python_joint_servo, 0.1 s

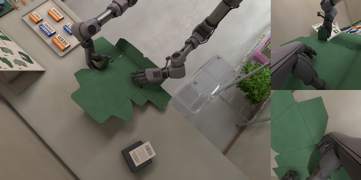R joints 48 -3 52 40 -87 53, 658 -63 943, -28 90 -33, 66 -7 -75, 91, tips 15 -22 119, 24 84 125, 5 84 125, -14 87 122, -25 29 75. L joints 4 -2 105 48 -60 -36, 533 102 878, 27 -48 -83, -74 45 -50, 93, tips 17 6 125, 26 -102 125, 5 -101 125, -16 -101 122, -39 -97 106. Torso joints 477. Base. Camera 975 252 1961, -31 -10 -95, -64 76 13
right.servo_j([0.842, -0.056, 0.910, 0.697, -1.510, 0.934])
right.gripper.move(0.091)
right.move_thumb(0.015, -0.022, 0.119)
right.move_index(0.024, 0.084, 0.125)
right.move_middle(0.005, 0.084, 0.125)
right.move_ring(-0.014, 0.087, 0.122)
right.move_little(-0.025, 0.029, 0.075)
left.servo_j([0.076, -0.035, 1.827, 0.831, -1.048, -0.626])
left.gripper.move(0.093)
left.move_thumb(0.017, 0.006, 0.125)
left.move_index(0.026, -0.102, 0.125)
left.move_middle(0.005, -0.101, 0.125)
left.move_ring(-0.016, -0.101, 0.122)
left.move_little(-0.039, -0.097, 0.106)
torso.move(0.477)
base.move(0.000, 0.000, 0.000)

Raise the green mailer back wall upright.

right.servo_j([0.782, -0.058, 1.007, 0.704, -1.476, 0.821])
right.gripper.move(0.092)
right.move_ring(-0.015, 0.088, 0.122)
left.servo_j([0.129, -0.038, 1.768, 0.795, -1.124, -0.557])
left.gripper.move(0.078)
left.move_thumb(0.002, 0.000, 0.124)
left.move_index(0.025, -0.102, 0.125)
left.move_middle(0.005, -0.102, 0.125)
left.move_ring(-0.016, -0.097, 0.123)
left.move_little(-0.039, -0.099, 0.105)
torso.move(0.476)
